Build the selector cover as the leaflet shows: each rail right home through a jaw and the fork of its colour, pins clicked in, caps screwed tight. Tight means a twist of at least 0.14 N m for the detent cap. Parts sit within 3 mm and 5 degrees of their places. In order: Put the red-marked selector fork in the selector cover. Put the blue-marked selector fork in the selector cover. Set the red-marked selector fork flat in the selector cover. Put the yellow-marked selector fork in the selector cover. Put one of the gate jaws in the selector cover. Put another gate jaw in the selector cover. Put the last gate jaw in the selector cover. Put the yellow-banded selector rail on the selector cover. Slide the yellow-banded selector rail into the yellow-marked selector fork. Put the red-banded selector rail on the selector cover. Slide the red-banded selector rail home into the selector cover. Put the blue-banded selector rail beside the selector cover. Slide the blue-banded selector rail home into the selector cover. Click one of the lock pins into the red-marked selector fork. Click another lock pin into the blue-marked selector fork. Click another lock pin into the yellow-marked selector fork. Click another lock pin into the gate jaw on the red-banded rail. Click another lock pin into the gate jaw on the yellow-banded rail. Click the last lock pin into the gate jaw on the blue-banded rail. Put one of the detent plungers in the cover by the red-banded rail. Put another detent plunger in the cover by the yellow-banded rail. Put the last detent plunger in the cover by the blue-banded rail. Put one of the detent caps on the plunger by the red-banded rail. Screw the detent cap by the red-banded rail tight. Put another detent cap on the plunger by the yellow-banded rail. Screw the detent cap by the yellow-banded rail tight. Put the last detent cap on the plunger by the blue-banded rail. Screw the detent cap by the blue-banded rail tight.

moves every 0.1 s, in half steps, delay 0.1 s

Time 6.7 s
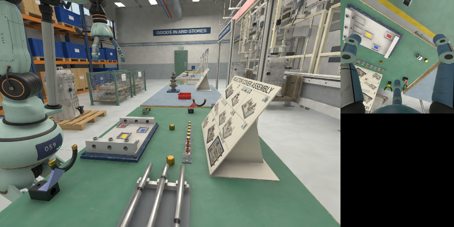C517 R424492447500600501514499599142t500418647i571541647m429541647e339427429

hold
R500496500
R500484500e500484500
R500468500e500468500
R502456500e500458500
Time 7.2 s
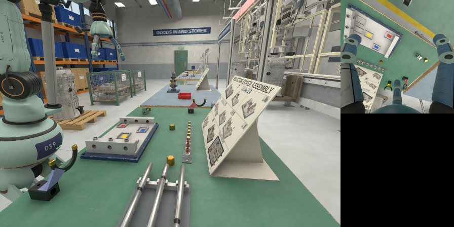C517 R424488447500600501514499599142t500418647i571541647m429541647e339424429

R502448500e500460500
R500448500e500460500
R500452500e498458500
R502462500e500458500
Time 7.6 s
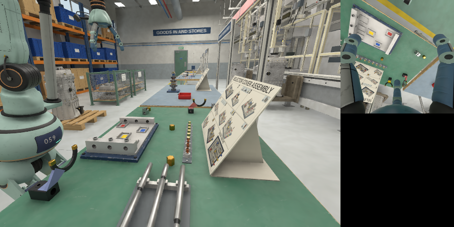C517 R424477447500600501514499599142t500418647i571541647m429541647e339415430

R502460500e500456500
R502458500500500498500e498454500
R500460500e498454500
R498464500e500454502
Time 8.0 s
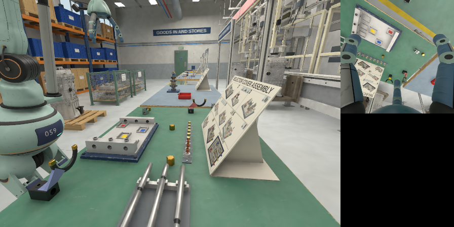C517 R424469447501600501514499599142t500418647i571541647m429541647e339405430

R500470500500500502500e502452502
R500486500e504464502
R500502500
R496504500
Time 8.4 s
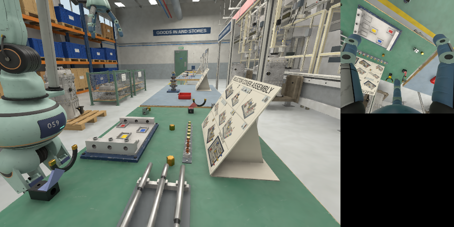C517 R425465447500600501514499599142t500418647i571541647m429541647e339398430

hold
hold
hold
R512516498502504500500t500512500i490494500m510494500
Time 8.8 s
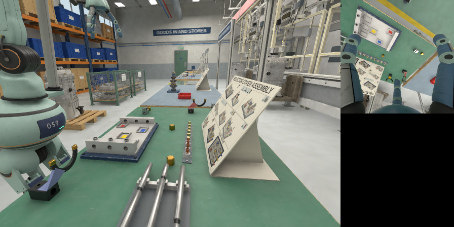C517 R424465447500600501514499599142t500418647i571541647m429541647e339398430

R520534495506510500500
R532554493510518500500t500510499i491495499m509495499
R542572489512524500500t500506499i491495499m509495499
R552592488514528500500t500506500i490495500m510495500
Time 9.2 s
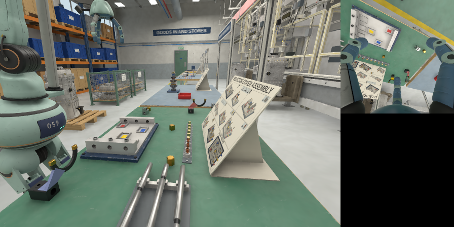C517 R430476446500600507526493596118t500432646i558533647m442533647e346399431

R558602488516530503500t500506500i490494500m510494500
R562608486518534503500t500506500i489494500m511494500
R562610486518534503500t500507500i490494500m510494500
R562608486516534505500t500508500i490494500m510494500
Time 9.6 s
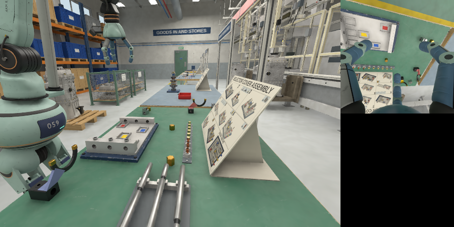C517 R443499444500598520548483586093t500440646i545526647m455526647e365403431

R562610486516534507500t500509500i490494500m510494500
R562610486518532507500t500509500i491495500m509495500
R562610486518532507500t500509500i496497500m504497500
R562608486518532507500t500511500i497498500m503498500
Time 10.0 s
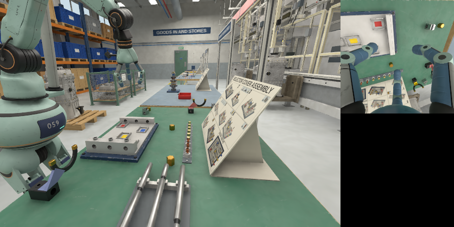C517 R457523442499595532569477569070t500452647i535520647m465520647e387413427

R558604488516530509500t500502500i496498499m504498499
R552592490514528508500t500509498i485491496m515491496
R544578491512524506500t500502500i498499500m502499500
R536566491512518506500t500513498i489494497m511494497
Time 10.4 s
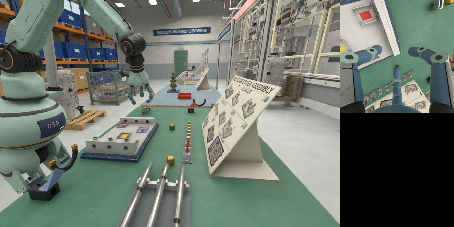C517 R468543440500591542583476551050t500461646i526515645m474515645e404428422

R530552493510514504500t500501501i507504502m493504502
R524538495506512502500
R516524499504508502500
R506512500
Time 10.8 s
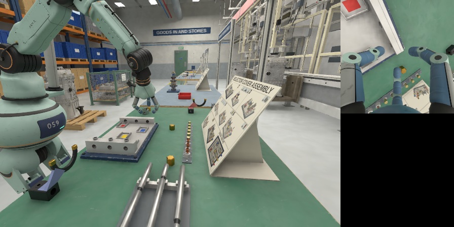C517 R474551439501588547588477542058t500462647i532518647m468518647e411437420

R502504500
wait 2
B501501500
B503505500
B506511500
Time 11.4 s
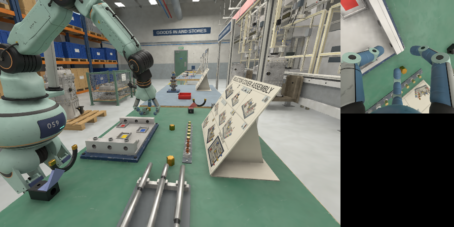C517 R474552439501588547588477542060t500462647i533519647m467519647e412438420

B510517500
B514522501
B516527501
B518530501
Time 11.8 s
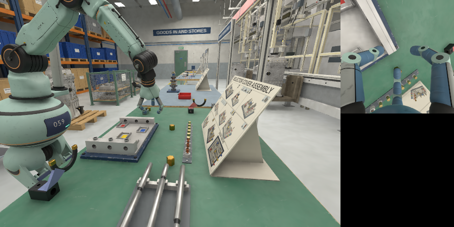C517 R480552446501588547588477542060t500462647i533519647m467519647e418438429

B520533501
B521535501
B521536501
B522536501
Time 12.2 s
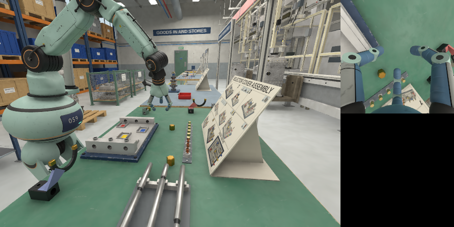C517 R491552460501588547587477543060t500462647i533519647m467519647e429438442

B521536501
B520534500
B518530500
B516527501
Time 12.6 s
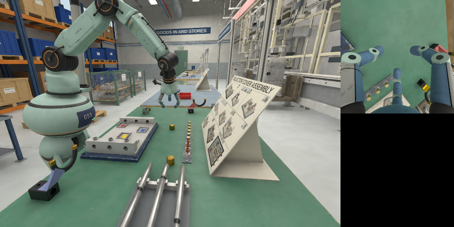C517 R502552474501588547587477543060t500462647i533519647m467519647e440438456

B513522501
B511517500
B507511500
B503505500
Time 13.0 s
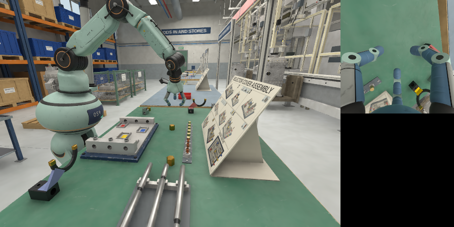C517 R508552482500588547587477543060t500462647i533519647m467519647e446438463

hold
B501501500
hold
B502503500
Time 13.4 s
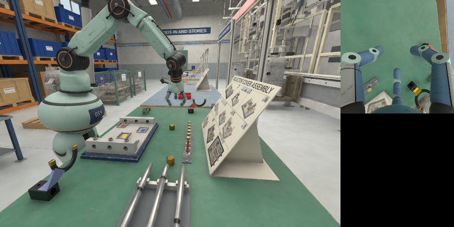C517 R509552483501588547587476543060t500462647i533519647m467519647e446438463

B502504500
B502505500
B503505500
B504505500
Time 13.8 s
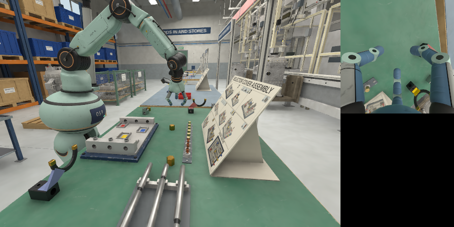C517 R510552484501588547587477543060t500462647i533519647m467519647e447438465

B504506501
B504507501
B504507500
B504507500
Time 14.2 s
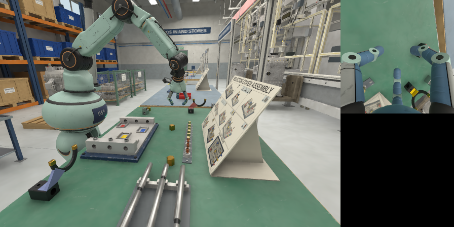C517 R512552487500588547587477543060t500462647i533519647m467519647e450438468

B505508500
B505509500
B505509500
B505509500
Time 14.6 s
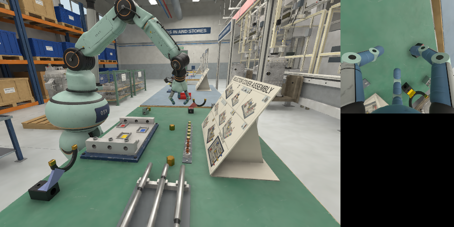C517 R515552490500588547587477543060t500462647i533519647m467519647e452438471

B506509500
B506509500
B506509501
B505509501
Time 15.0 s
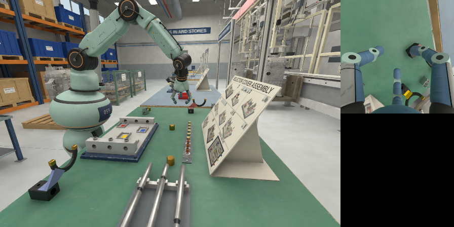C517 R518552494500588547587477543060t500462647i533519647m467519647e455438475

B505509500
B505509500
B505509500
B505508500
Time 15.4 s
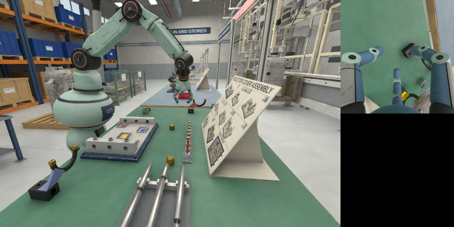C517 R520552498500588547587477543060t500462647i533519647m467519647e458438478

B505508500
B505507500
B504507500
B504507500
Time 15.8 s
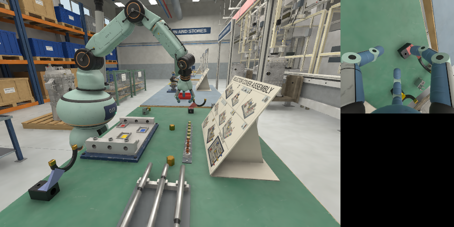C517 R523552501500588547587477543060t500462647i533519647m467519647e460438481

B503506500
B503505501
B503504501
B502503500
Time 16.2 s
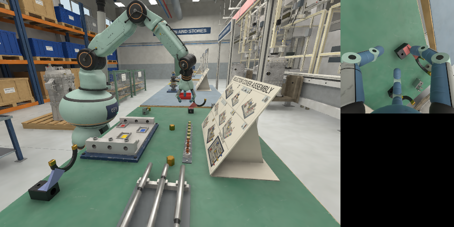C517 R525552503500588547587477543060t500462647i533519647m467519647e462438483

B502503500
hold
B501502500
hold
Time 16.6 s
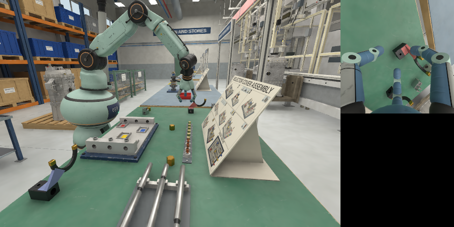C517 R526552504500588547587477543060t500462647i533519647m467519647e463438484

hold
hold
hold
hold
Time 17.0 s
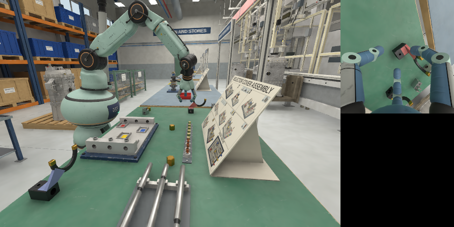C517 R526552504500588547587477543060t500462647i533519647m467519647e463438484

hold
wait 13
R512500512
R523500525
R531502535500502500500
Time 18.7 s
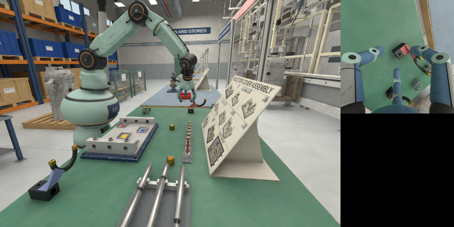C517 R527552506500588547587477543060t500462647i533519647m467519647e464439486

R533502535
R527500529
R519500521
hold
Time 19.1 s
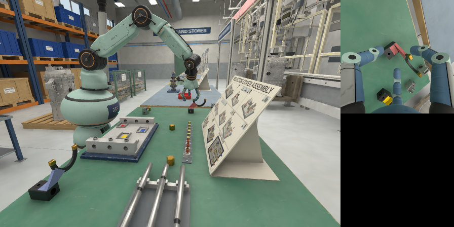C517 R533552513500588547587477543060t500462647i533519647m467519647e467442489

R504500502
hold
hold
R504510514500502500500
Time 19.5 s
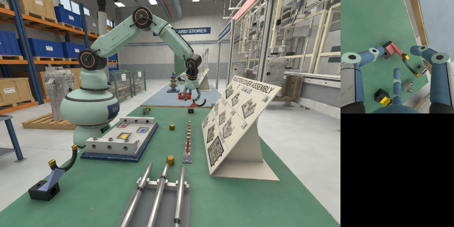C517 R534552514501588547587477543060t500462647i533519647m467519647e467442489

R507522526
R503544520
R500564508
R500564500
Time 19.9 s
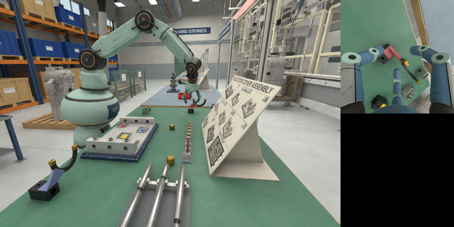C517 R535561517501588547588477542060t500462647i533519647m467519647e470448491

R500552500
R500538500
R498526500
R500512500
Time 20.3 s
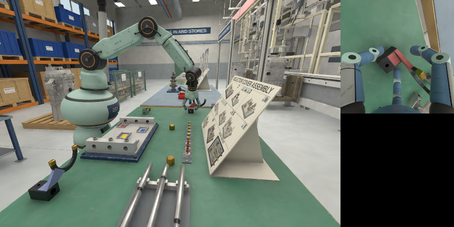C517 R535570517501588547588477542060t500462647i533519647m467519647e473454491

R500504500
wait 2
Rt500512500i489494500m511494500
hold
Rt500512500i489494500m511494500
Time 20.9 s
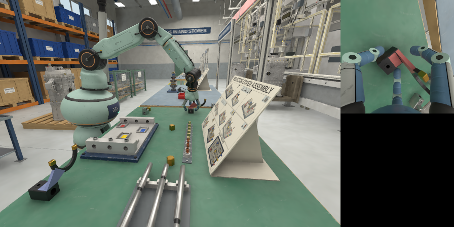C517 R535570517501588547588477542048t500468647i528516647m472516647e473454491

Rt500502499i497498499m503498499
Rt500510495i488493494m513492493
Rt500519491i479488487m524485486
Rt500523489i475486484m529482482
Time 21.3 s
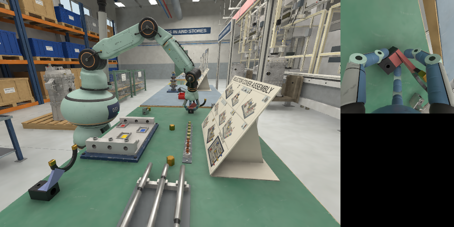C517 R535570517501588547588477542034t500473646i519511645m477514646e473454491

Rt500520491i480488488m525483485
Rt500515494i487493493m518486490
hold
Rm517485490
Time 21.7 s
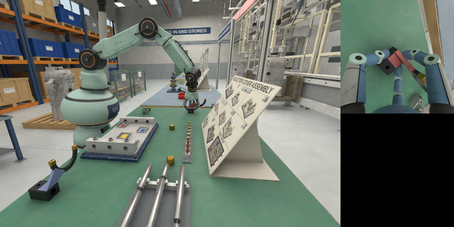C517 R535570517501588547588477542032t500474646i518510644m479515646e473454491

Rm517484490
hold
Ri494497501m514486492
Ri493497501
Ri493497501
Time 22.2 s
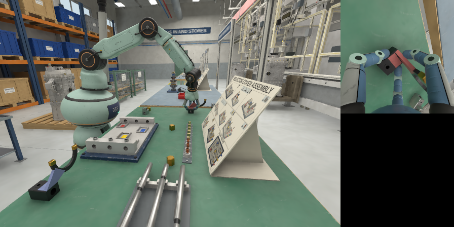C517 R535571517501588547588477542033t500474646i518510647m479515646e473454491

Ri493497501
Ri492496499
Ri492495497
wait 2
Ri502501498
Ri506502499
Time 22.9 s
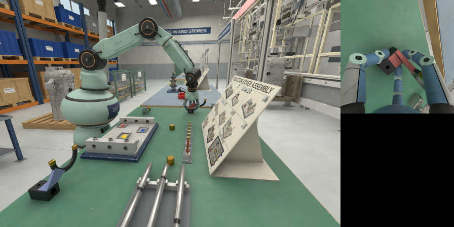C517 R535570517501588547588477542032t500474646i517510649m479515646e473454491

Ri507503499
Ri504501498
Ri497499498
Ri495497499
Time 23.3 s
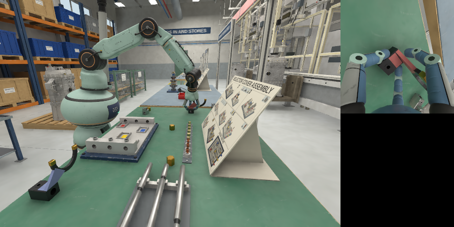C517 R535571517501588547588477542035t500475645i522512647m479516646e473454491

hold
R500496500
hold
Ri494498500
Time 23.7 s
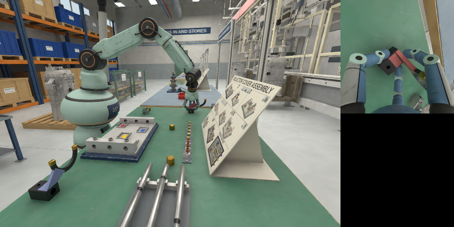C517 R535570517501588547588477542033t500475645i520511647m479516646e473454491

Ri491497499
Ri490496498
Ri489495496
R500494498i489494494
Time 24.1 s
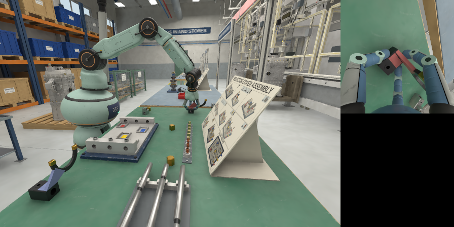C517 R535570518501588547588477542032t500475645i517511648m478515646e473454491

R498490498i491494495m516486491
R488480492
R477470479
R453470458502502498500
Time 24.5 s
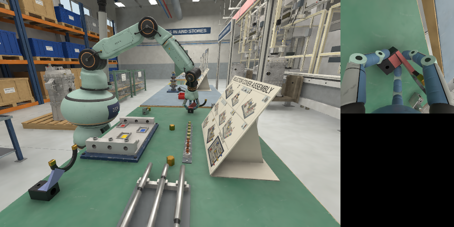C517 R534568516501588547588477542032t500474645i516510647m477515646e471450489

R428474440
R407478423502502500500
R397482417502504500500
R391486412
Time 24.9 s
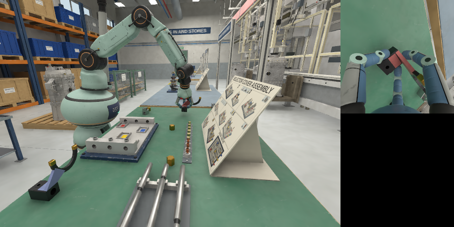C517 R517563502503587548588475539032t500474645i516510647m477515646e463438480

R391486412502502498500
R395488414
R397488415502502500500
R407488423502502500500
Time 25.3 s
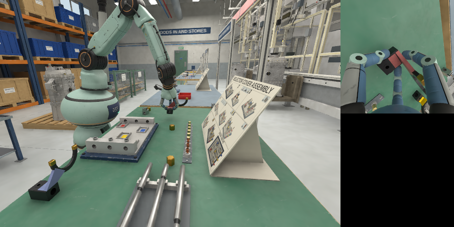C517 R495561483506587550589473537032t500474645i516510647m477515646e452430468

R416488433
R432492446500500502500
R445492456500502502500
R461494469500500500500
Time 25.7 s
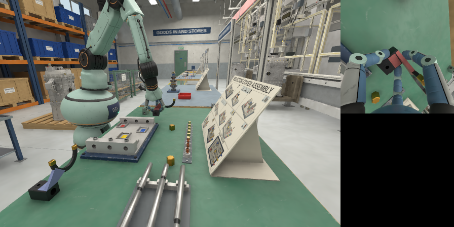C517 R478559470507586551589472535032t500474645i516510647m477515646e444427460

R473496477500500500500
R486498488
hold
hold
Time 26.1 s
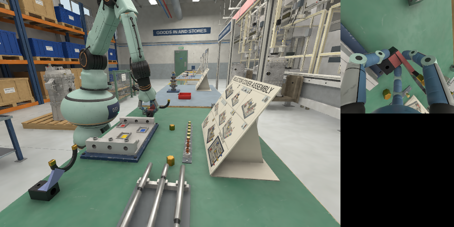C517 R473559466507586551590472535032t500474645i516510647m477515646e442426458

hold
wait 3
R500500498
hold
R500498500
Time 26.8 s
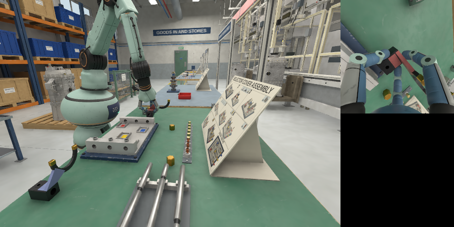C517 R473559466507586551590473535032t500474645i516510647m477515646e443426458

hold
hold
hold
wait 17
R498478498
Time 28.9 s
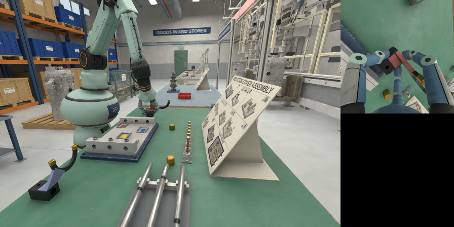C517 R473559466507586551590473535032t500474645i516510647m477515646e443426458

R490456494
R469444477
R445448460502502498500
R424472443504504498500
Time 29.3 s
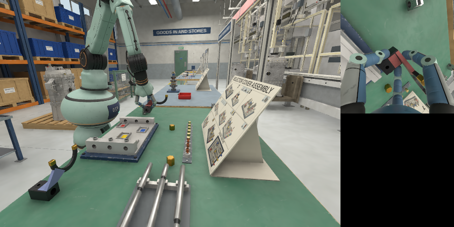C517 R467549461508586551590472534032t500474645i516510647m477515646e434419459

R408496433
R410510435502502498500
R418516441502502498500
R434518454502502500500
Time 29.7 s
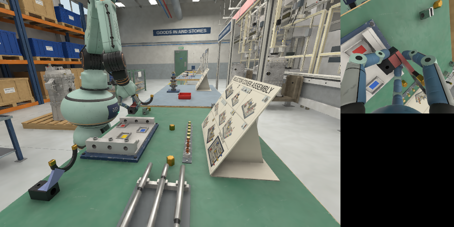C517 R448550447511584553590469531032t500474645i516510647m477515646e425420449

R449516464
R467518477500500500500
R482518487
R494510496
